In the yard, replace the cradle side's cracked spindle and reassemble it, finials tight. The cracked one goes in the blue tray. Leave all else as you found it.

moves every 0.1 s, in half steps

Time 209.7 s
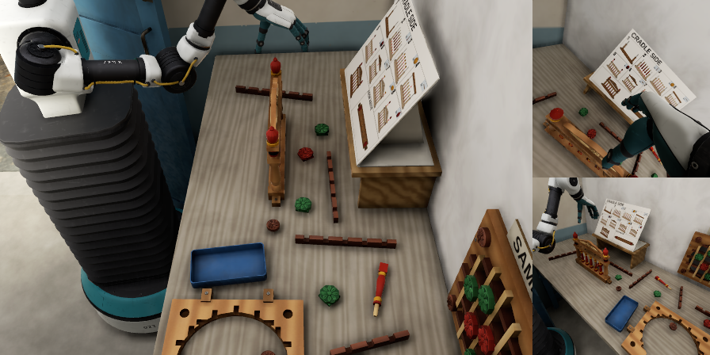C547 R501662519500600500599500514096t515488623i521606624m504606625r487607622l472604602e429675516

R497496502
hold
Ri501500500r500489501l500498501
Ri502500500m501500500r500458494l502476507
Rm502500500r502436467l506446496
Rm502500500r503447447l507438468
Ri501500500r502476454l504461454
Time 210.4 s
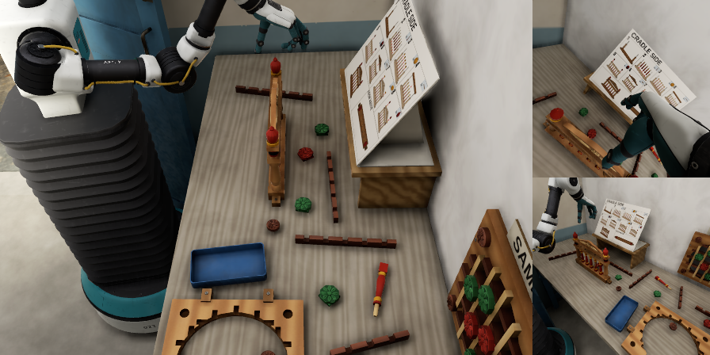C547 R501662519500600500599500514096t515488623i523606624m506606625r489543592l477552599e429675516

Rr501496475l502487462
Rl500501484
Rr500500498l501500495
R497492502r500500498
R497478502l500500498e499482498
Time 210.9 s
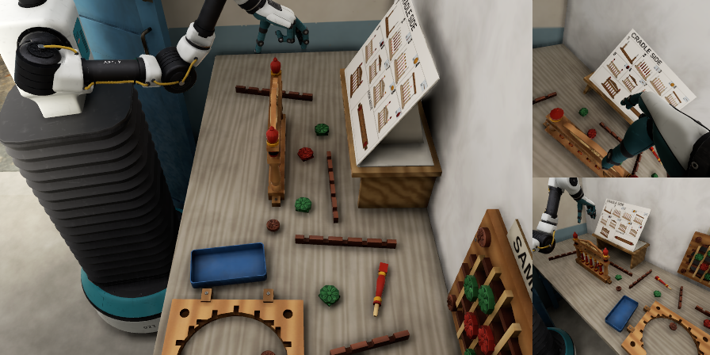C547 R501662519500600500599500514096t515488623i524605624m506606625r490540567l479539561e429675516

R496460501e498464497
R496444501l500500499e498448497
R496444501e499446496
R498452501e498452497
R500456503e498456497
